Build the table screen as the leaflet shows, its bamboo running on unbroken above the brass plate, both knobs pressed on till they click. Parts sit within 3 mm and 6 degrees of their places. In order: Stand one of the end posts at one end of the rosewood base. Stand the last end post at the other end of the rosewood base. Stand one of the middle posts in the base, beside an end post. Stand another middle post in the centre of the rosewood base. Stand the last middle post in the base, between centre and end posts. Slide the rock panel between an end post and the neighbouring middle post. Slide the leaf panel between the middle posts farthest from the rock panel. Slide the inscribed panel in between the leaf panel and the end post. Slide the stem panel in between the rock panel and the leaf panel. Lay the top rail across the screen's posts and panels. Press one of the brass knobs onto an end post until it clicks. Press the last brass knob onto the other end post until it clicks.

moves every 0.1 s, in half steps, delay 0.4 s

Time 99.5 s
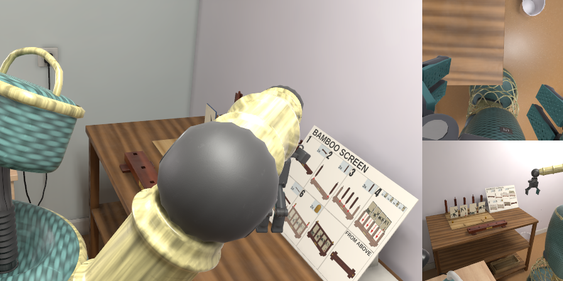C526 R542643471500600500514500401112e509562357

hold
R500498500
R500492500e500492500
R500484500e500484500
R498476501e500476500
R498470501e500470500
R500464500e500462500
R500458500e500458500
R500452500e498456501
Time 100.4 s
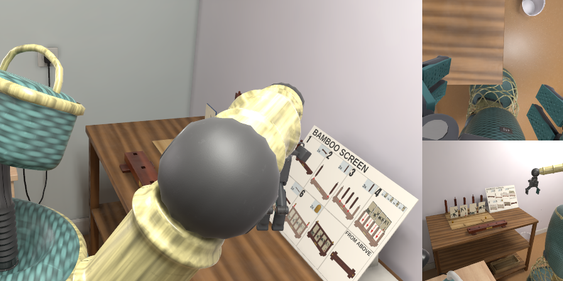C526 R542641470500600500514500401112e509560357

R500448500e496456499
R500454500e498458501
R500458500e500460500
R501458502e500460500
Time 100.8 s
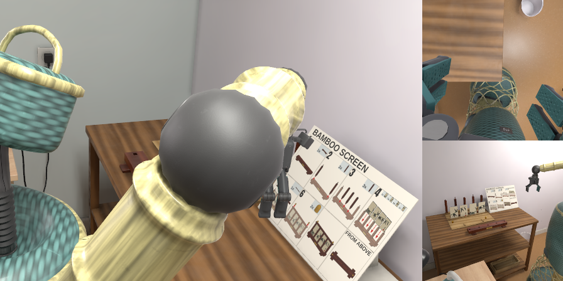C526 R542633470500600500514500401112e509552357

R499460503e500460500
R498462501e500460500
R500460500e500460500
R500460500e500460500
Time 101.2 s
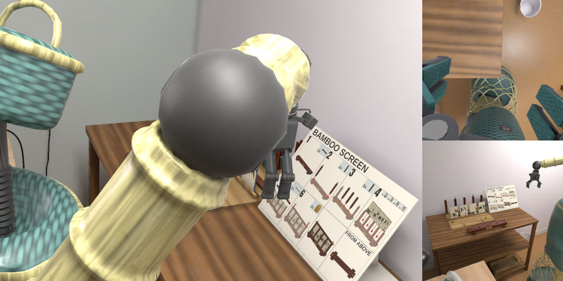C526 R542623470500600500514500401112e509543357

R500460500e500460500
R500462500e500460500
R500460500e500460500
R500458500e500460500
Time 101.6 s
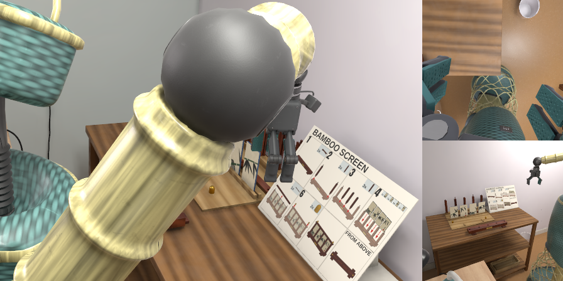C526 R542614471500600500514500401112e509534357

R500460500e500460500
R498462501e500460500
R498460501e500460500
R500458500e500460500
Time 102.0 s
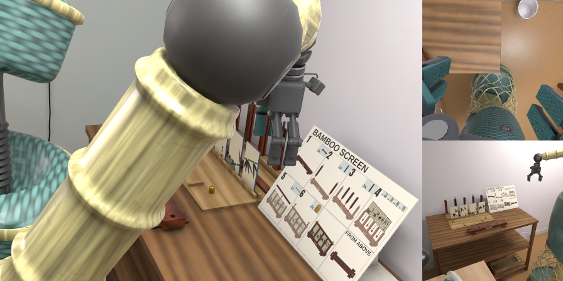C526 R542605470500600500514500401112e509525357

R500460500e500460500
R500460500e500460500
R501462502e501460502
R501460502e500460500
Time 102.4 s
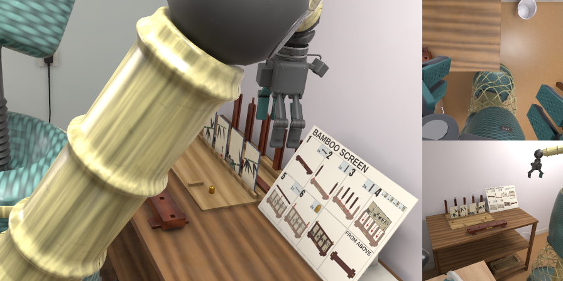C526 R542596470500600500514500401112e509516357

R500462500e502460499
R498458501e500458500
R498458501e500458500
R500458500e500458500
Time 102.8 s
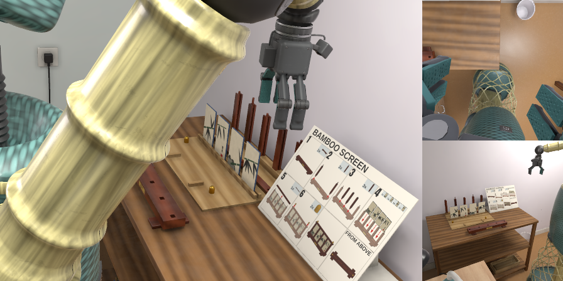C526 R542587470500600500514500401112e509507357

R500458500e500458500
R500456500e500458500
R500458500e500460500
R500460500e500460500
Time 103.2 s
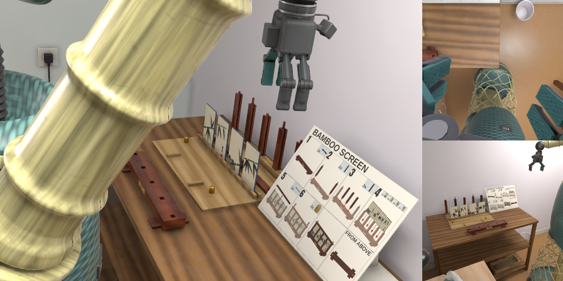C526 R542578471500600500514500401112e509498357

R500462500e500460500
R500464500e503460501
R498472501e504462501
R498480501e503472501
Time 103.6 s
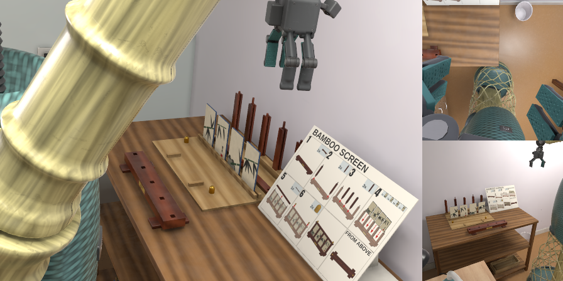C526 R542569470500600500514500401112e509489357

R500486500e501484502
hold
hold
hold
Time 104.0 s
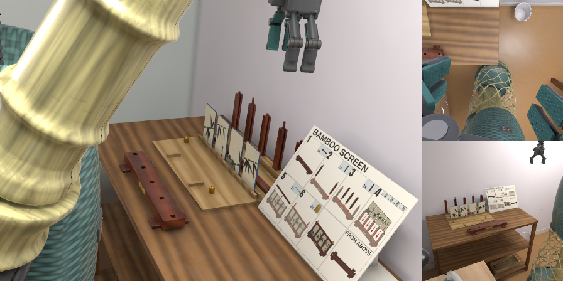C526 R542562470500600500514500401112e509480357

hold
B500500502
B500500507
B500500516
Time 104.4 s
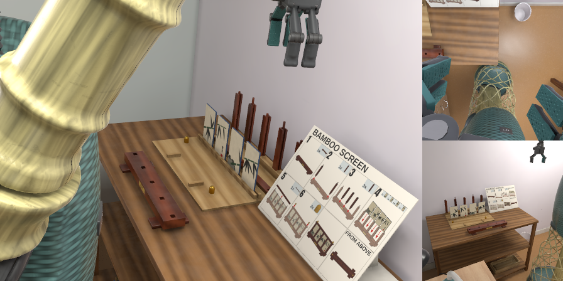C526 R542560470500600500514500401112e509478357

B500500526
R499500504 B500500535
B500500543
B500500550
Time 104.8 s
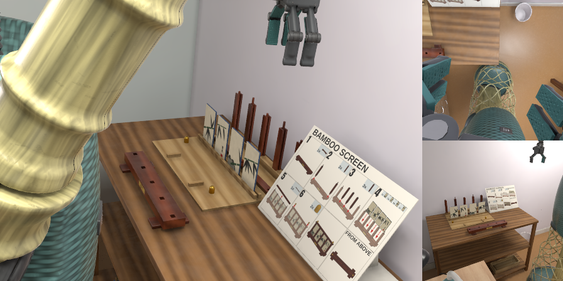C526 R541560472500600500515500401112e510478358

R499498503 B500500557
B500500564
R497500503 B500500569
B500500573
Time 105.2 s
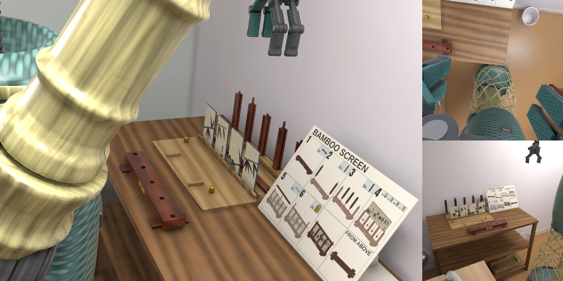C526 R534560486500600500527500404112e515478368

B500500576
B500500579
B500500580
B500500580
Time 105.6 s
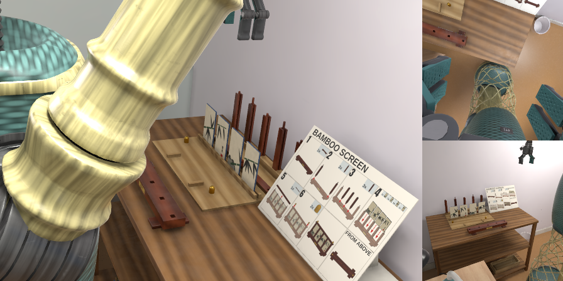C526 R517560508500600500545500411112e522478387

B500500580
B500500578
B500500575
B500500571
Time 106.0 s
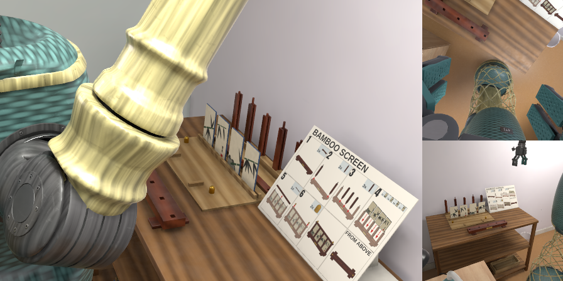C526 R492560528500600500565500424112e526478412

B500500566
B500500560
B500500554
B500500546
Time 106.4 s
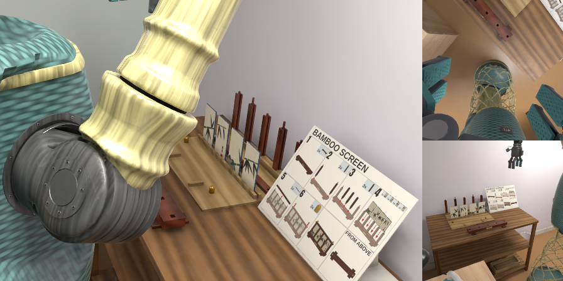C526 R463560542500600500581500442112e523478438

R502498499 B500500539
B500500531
R502500499 B500500521
B500500512
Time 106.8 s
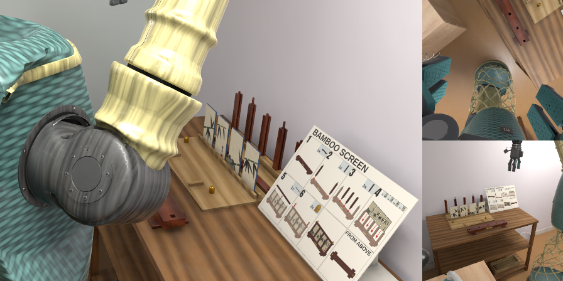C526 R439560548500600500590500457112e517478457

R504500499
hold
hold
hold
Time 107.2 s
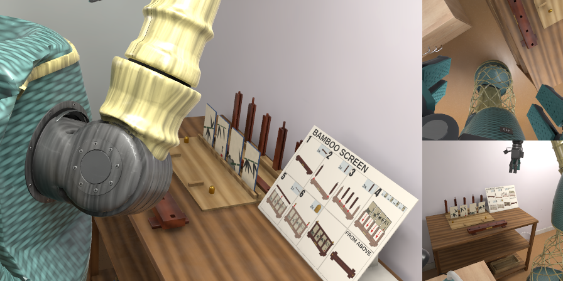C526 R428560549500600500594500465112e512478466

hold
hold
R503504503
R505510509498496501500e498502505
R510518516496494501500e493502509
